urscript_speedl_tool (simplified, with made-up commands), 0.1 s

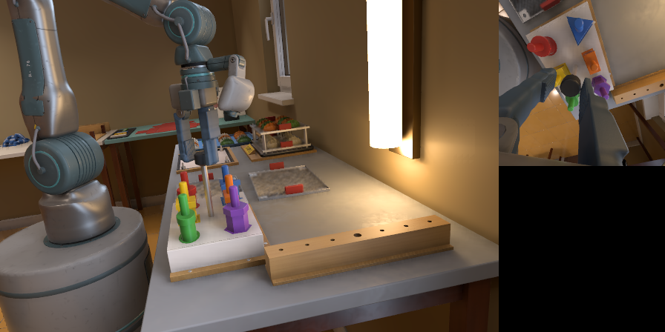R -97 157 672, 0 100 -2, 86 -1 -51, 43. Base. Camera 336, -3 26 96, 99 11 0

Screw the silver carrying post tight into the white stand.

speedl(in_tool([0.043, -0.004, 0.000, -0.10, 0.07, -2.16]), a=5)
rq_move(133)
set_base([0.000, 0.000, 0.00])
